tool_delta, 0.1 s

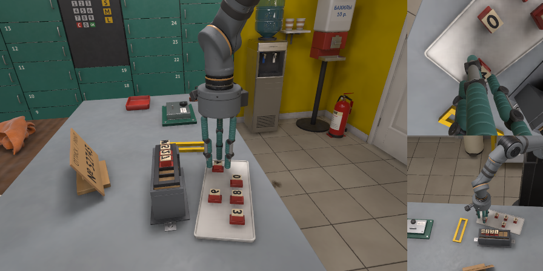R 32 355 557, 0 100 0, -11 0 -99, 38. Camera 1265, -1 45 89, 100 2 0

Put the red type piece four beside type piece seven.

R500500501500500499483
